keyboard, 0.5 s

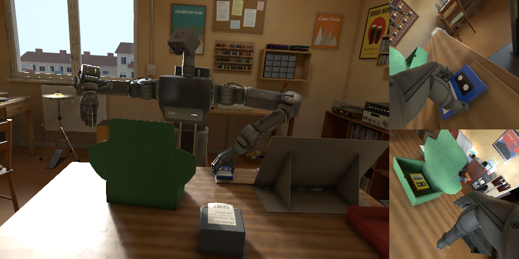R -384 249 1018, -1 100 0, 30 0 -95, 81, tips 13 -11 103, 17 88 105, 3 90 105, -11 91 102, -23 88 86. L 157 468 1102, 0 100 0, 100 0 -1, 65, tips 13 -1 105, 18 -79 105, 3 -79 105, -11 -79 102, -23 -75 92. Base. Camera 494, 1 25 97, 100 -6 0

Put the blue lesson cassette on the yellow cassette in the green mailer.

L> a4 r34 s2 q1 x15 middle 0 1 0
